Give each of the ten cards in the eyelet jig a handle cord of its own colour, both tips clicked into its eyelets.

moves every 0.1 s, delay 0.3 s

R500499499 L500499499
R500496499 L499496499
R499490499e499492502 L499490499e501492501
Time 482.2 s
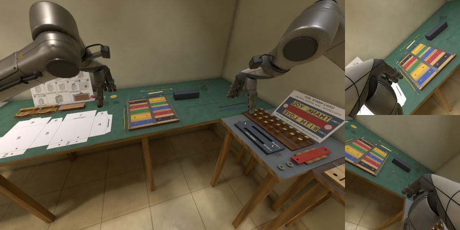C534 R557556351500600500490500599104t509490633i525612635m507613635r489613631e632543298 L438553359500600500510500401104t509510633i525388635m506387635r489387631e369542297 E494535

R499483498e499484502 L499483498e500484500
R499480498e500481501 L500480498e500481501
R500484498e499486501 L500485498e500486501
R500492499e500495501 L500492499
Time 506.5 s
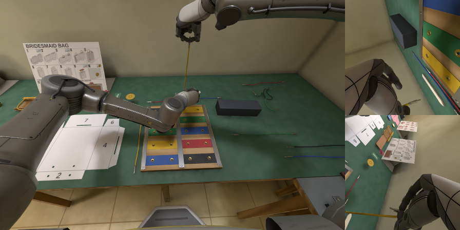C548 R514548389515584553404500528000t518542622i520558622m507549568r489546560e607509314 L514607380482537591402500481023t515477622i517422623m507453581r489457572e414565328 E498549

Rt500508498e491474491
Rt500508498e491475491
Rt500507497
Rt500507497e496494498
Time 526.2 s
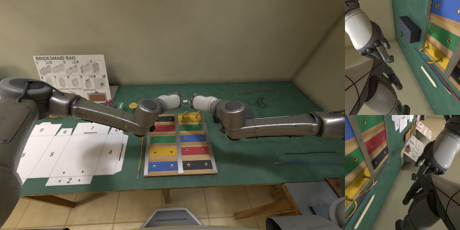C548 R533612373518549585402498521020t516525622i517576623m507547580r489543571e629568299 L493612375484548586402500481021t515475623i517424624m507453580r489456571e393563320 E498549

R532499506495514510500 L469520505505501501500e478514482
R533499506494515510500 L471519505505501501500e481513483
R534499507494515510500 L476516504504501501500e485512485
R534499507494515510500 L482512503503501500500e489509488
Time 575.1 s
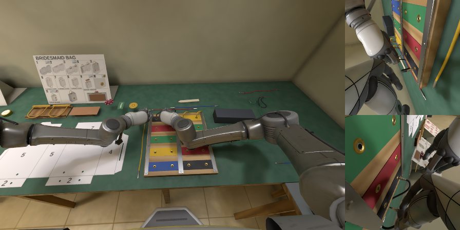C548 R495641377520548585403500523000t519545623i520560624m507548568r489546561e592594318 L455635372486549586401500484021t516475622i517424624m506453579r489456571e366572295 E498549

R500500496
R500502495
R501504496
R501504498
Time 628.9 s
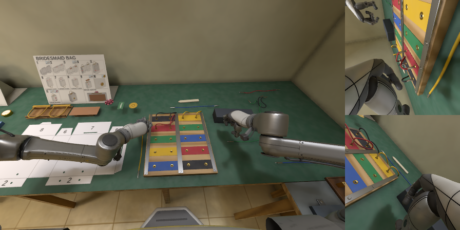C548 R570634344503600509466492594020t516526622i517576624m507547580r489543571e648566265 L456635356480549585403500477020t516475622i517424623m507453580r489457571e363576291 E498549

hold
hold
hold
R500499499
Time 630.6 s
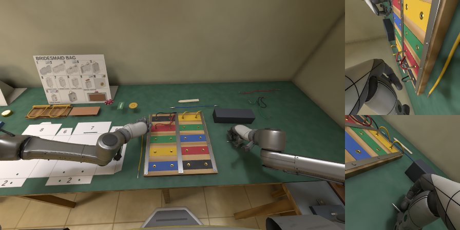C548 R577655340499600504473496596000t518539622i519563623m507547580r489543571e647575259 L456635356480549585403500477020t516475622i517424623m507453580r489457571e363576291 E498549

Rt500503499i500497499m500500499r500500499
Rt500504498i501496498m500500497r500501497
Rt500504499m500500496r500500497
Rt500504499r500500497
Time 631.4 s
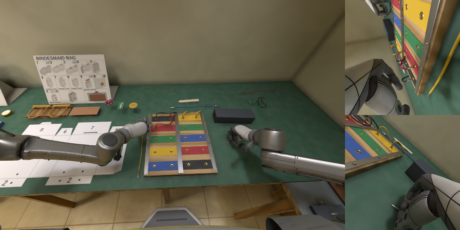C548 R577655340499600504473496596000t518543622i520560622m507547576r489544567e647575259 L456635356480549585403500477020t516475622i517424623m507453580r489457571e363576291 E498549

hold
hold
R500494499 Lt500502500i500498500
R500485499
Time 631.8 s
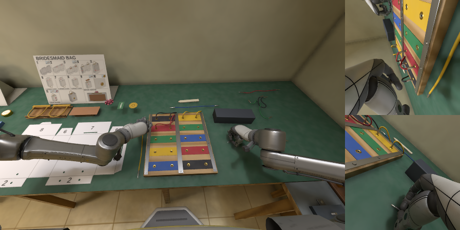C548 R577655340499600504473496596000t518543622i520560622m507547574r489545566e647575259 L456635356480549585403500477020t516475622i517424623m507453580r489457571e363576291 E498549

R499476501
R498470503500499499500t500505498i500495498m500500498r500500499
R497467508501498498500t500506498m500500497r500500498
R496464514501497498500t500507497i501494497
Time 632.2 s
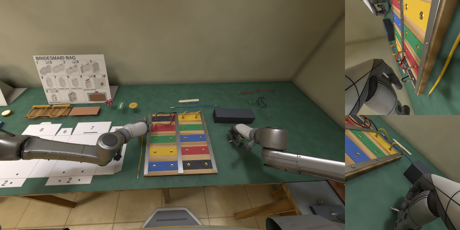C548 R577650340499600503473496596000t518543622i520559623m507547574r489545566e648571259 L456635356480549585403500477022t515476622i517422623m507453580r489457571e363576291 E498549

R495462522502495497500t500508497i501493497m500500497r500501498
R493461528502494497500t500509497i501492497m500501498r500501498
R491458531503493496500t501509496i502492496m500501498r500501498e494480526
R491454531504492495500t501510496i502491496m500501498r500501498e493478526
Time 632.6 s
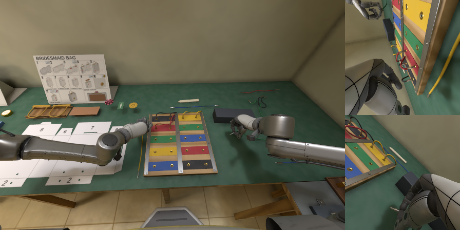C548 R576637345501600505470496595000t518543622i519559623m507547572r489545564e649564263 L456635356480549585403500477023t515476622i517422623m507453580r489457571e363576291 E498549

R490450527504491495500t501510496
R490447521504491495500t501510496
R490445514505491495500t501510496
R490443508505490495500t501510495 L502499499
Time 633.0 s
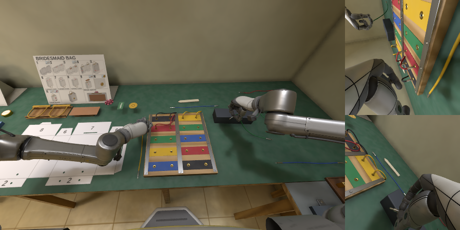C548 R573617359507599510458494591000t518543622i520559623m507549569r489547561e646553274 L456635355480549585403500477023t515476622i517422623m507453580r489457571e363576290 E498549

R490442502505490494500t501510495 L512497501501502500500
R489443499505490494500t501510495r500500499 L524495503502505500500
R484445499505489494500t501510496 L535493505502507500500e521504523
R477448500505487493500t501510496 L543492507502508500500e526504528
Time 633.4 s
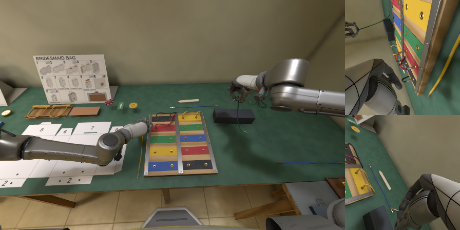C548 R569597364512598517447492584000t518543622i520559624m507549568r489547561e645545277 L457635356480549585403500477023t515476622i517422623m507453580r489457571e364576291 E498549

R467455503506486492500t501510496m500500499 L546492508503508500500e529505528
R457464505506485491500t501510495 L546492507503509500500
R451476507506485492500t501510495 L546491506503509500500
R448487508506486492500t501510495e471504546 L546491507503509500500
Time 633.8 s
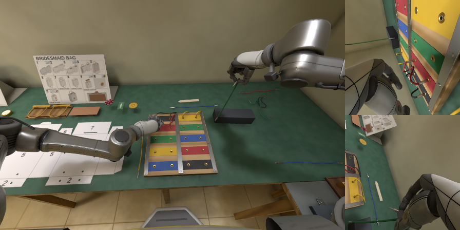C548 R562574365518594527432492573000t518543623i520559624m507549568r489547560e643535280 L472632359488546588401500487023t515476622i517422623m507453580r489457571e371578299 E498549

R451494509506488493500t501510496 L546491507503509500500
R455497508506489494500 L546491507503509500500e533499522
R461500506505491496500 L544492506502508500500e532497520
R466500505504492496500 L541492506502508500500e530498517
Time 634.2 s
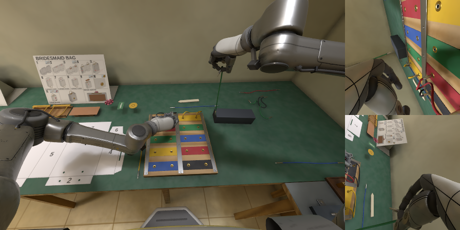C548 R540565369523588541417496555000t518543622i520559624m507549567r489547560e630535301 L495628362501541591400500501023t515476622i517422623m507453580r489457571e387581311 E498549

R472500504503493496500 L534493504502507500500e525499513
R475499503503494497500 L526494503502505500500e520499510
R481499503502496498500 L514496501501503499500
R486499501502497499500
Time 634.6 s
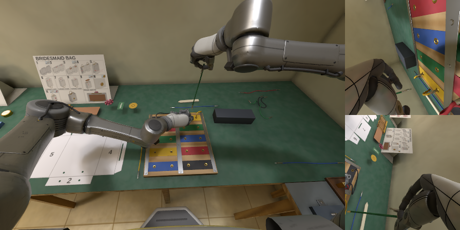C548 R526566372523585548411499546000t518544623i520559624m507549567r489547560e621537311 L511626365510538592401499511023t515476622i517422623m507453580r489457571e397580317 E498549

R492499500501498499500
R497499499 L499499499500500500500
hold
L500499499
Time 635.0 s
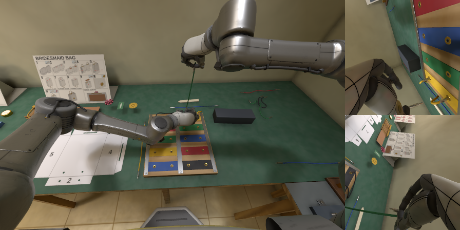C548 R519566374523583551408500540000t518544623i520559624m507549567r489547560e615537317 L517625366513537592401500514023t515476622i517422623m507453580r489457571e403580320 E498549

hold
hold
hold
R498499498 L498498499
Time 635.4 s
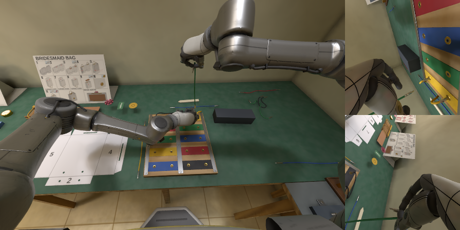C548 R519566374523583551408501540000t518544623i520559624m507549567r489547560e614537317 L517625366513537592401500514023t515476622i517422623m507453580r489457571e402580320 E498549

hold
hold
hold
hold
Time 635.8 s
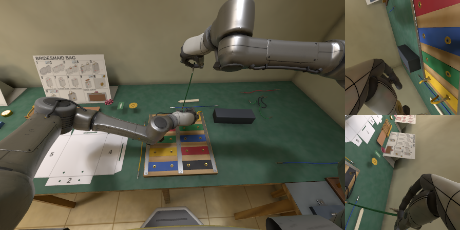C548 R519566374523583551408501540000t518544623i520559624m507549567r489547560e614537317 L516625366513537592401500514023t515476622i517422623m507453580r489457571e402580320 E498549

hold
hold
hold
hold
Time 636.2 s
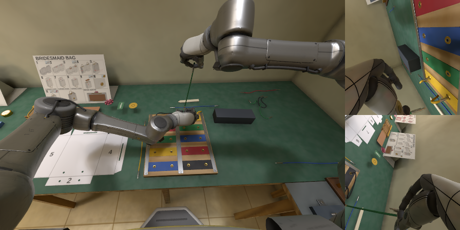C548 R519566374523583551408501540000t518544623i520559624m507549567r489547560e614537317 L516625366513537592401500514023t515476622i517422623m507453580r489457571e402580320 E498549

hold
hold
hold
hold
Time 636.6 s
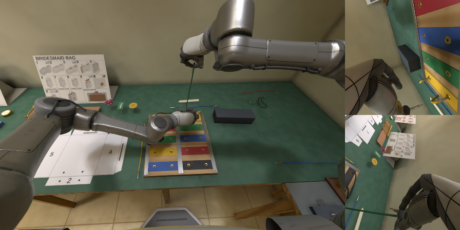C548 R519566374523583551408501540000t518544623i520559624m507549567r489547560e614537317 L516625366513537592401500514023t515476622i517422623m507453580r489457571e402580320 E498549

hold
hold
Re502486497
Re502472494
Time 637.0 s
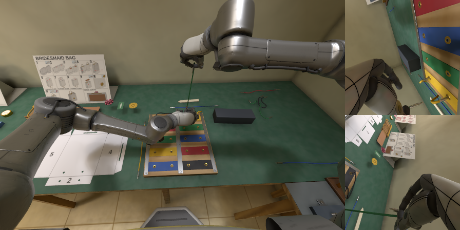C548 R519566374523583551408501540000t518544623i520559624m507549567r489547560e614537317 L516625366513537592401500514023t515476622i517422623m507453580r489457571e402580320 E498549

Re502466492
Re501468492
Re497469493
Re498476494
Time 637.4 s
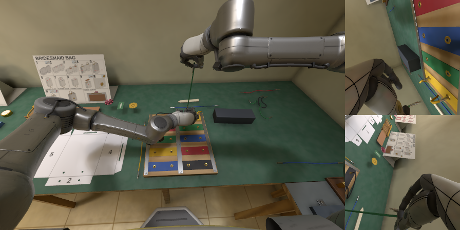C548 R519566374523583551408501540000t518544623i520559624m507549567r489547560e615531315 L516625366513537592401500514023t515476622i517422623m507453580r489457571e402580320 E498549

hold
hold
hold
hold
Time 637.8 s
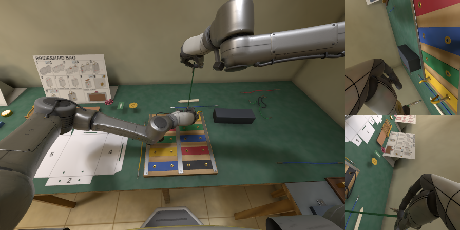C548 R519566374523583551409501540000t518544623i520559624m507549567r489547560e615519312 L516625366513537592401500514023t515476622i517422623m507453580r489457571e402580320 E498549

hold
L502503507500500501500t500499500i500501500
L505507515t501495500i500504500
L506507520500500501500i500505500
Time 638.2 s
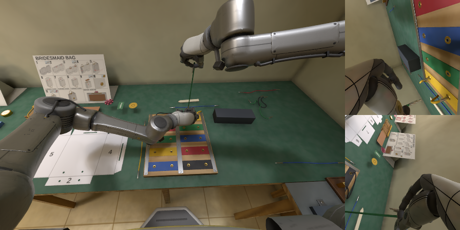C548 R519566374523583551408500540000t518544623i520559624m507549567r489547560e615518312 L516625366513537592401500514023t515476622i517422623m507453580r489457571e402579320 E498549

L505505521500500501500t501495500i501505500
L503503519t501495500i501505500
L502501514t501495500i501505500
L501499508t501495500i500504500
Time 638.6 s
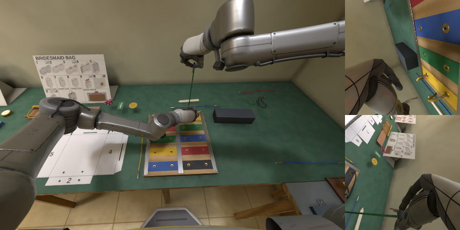C548 R519566374523583551408501540000t518544623i520559624m507549567r489547560e614518312 L518627372512538592401498514016t516472622i517426623m507453580r489457571e405580320 E498549

L501498504t501495500i500504500e503497502
L500499501t501495500i500504500
Lt501495500i501505500
L499499499t501496500i501505500
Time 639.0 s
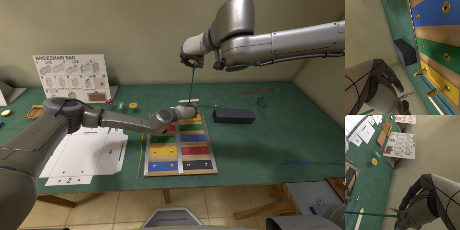C548 R519566374523583551408501540000t518544623i520559624m507549567r489547560e614518312 L519628378512538592401498514008t517466622i518432623m507453580r489457571e407581321 E498549

Lt501495500i501505500
Lt501496500i500505500
Lt501496500i500505500
Lt501496500i500505500
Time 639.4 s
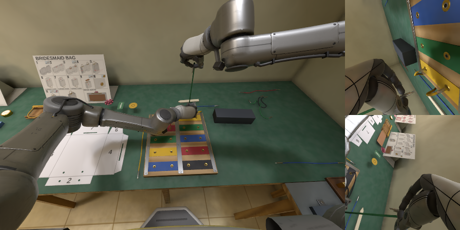C548 R519566374523583551408501540000t518544623i520559624m507549567r489547560e614518312 L519628378512538592401498514000t518460622i519437624m507453580r489457571e408580322 E498549

Lt500499499i500501499
Lt501495498i501504497m500500499r500500499
Lt501491496i502507495m500500496r500500497
Lt501490496i502509495
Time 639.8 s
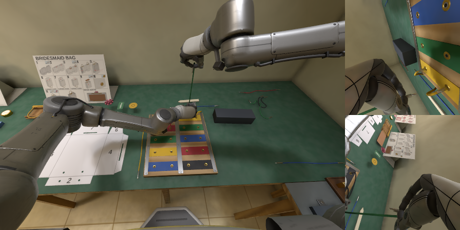C548 R519566374523583551408501540000t518544623i520559624m507549567r489547560e614518312 L519628378512538592401498514000t518457623i519441624m507453580r489457571e407580322 E498549

Lt501490496m500500497r500500497
R500500499 Lt501490496m500500497r500500497
R505507500502499500500 Lt501490496m500500497r500500497
R510517501504498499500 Lt501493497i501506497m500500497r500499497
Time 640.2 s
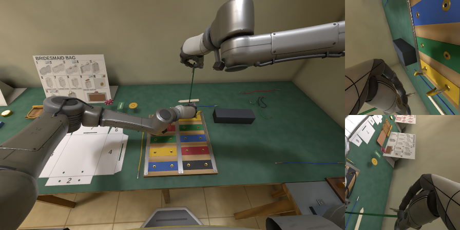C548 R519566374523583551408501540000t518544623i520559624m507549567r489547560e614518312 L519628378512538592401498514000t518457622i520441623m507453576r489457568e407580322 E498549

R517527502506498498500 Lt500496498i500504498m500500497r500499497
R522535504507497498500 Lm500500497
R526541505509497497500 Lm500499498r500499498
R528545505510496497500e520537487 L499499498
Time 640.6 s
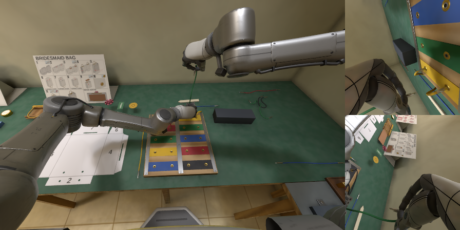C548 R522570374523581555408500539000t518544623i520559624m507549567r489547560e617521311 L519628379512538592401498514000t518457622i520441623m507453573r489456564e408580322 E498549

R529547504510496497500 L497500493499500500500
R529547504510496497500 L495502488498500500500
R529547505510496497500 L492504482497500500500
R528547505510496497500 L490506478496500499500
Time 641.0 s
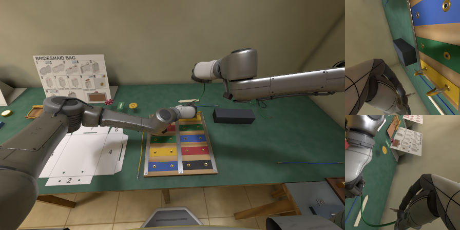C548 R533588377523572565406499534000t518544623i520559624m507549567r489547560e625535307 L519629378512538592401498514000t518457622i519441623m507452570r489455562e407580321 E498549

R526547502510497496500 L489510475496500499500
R524548497510497496500 L489514474495500500500
R518546489509497497500e508541478 L493516477496500500500e495507495
R511542481508497498500 L497517482497500500500e499509496
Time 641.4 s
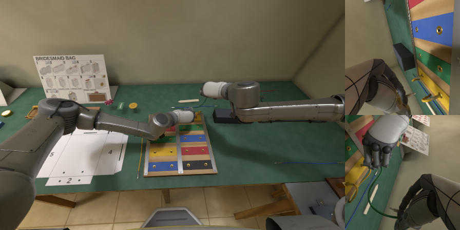C548 R545608380522561576404499529000t518544623i520559624m507549567r489547560e633552298 L516631371513543590401499514000t518457622i519441623m507452570r489455562e404581320 E498549

R504532480506497498500 L499516487498500500500
R501523483504498498500 L499513491498500500500
R499511489 L499507495
R499503495501500500500
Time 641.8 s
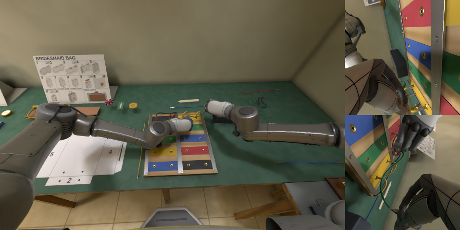C548 R552626375521551583403499525000t518544623i520559624m507549567r489547560e636569289 L514638362513547587401500514000t518457622i519441623m507452570r489455562e401584317 E498549

L499499499
hold
hold
Lt501495498i501503499r500500501
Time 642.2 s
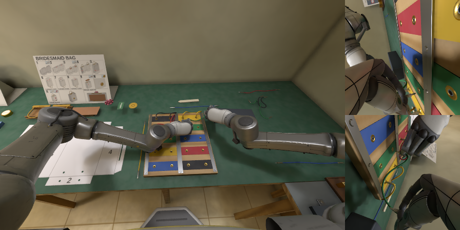C548 R552630372521549585403500524000t518544623i520559624m507549567r489547560e637575284 L514641361513548587401500514000t518457622i519441623m507452570r489455562e401587316 E498549

hold
L500500497
L500501495
L500502495
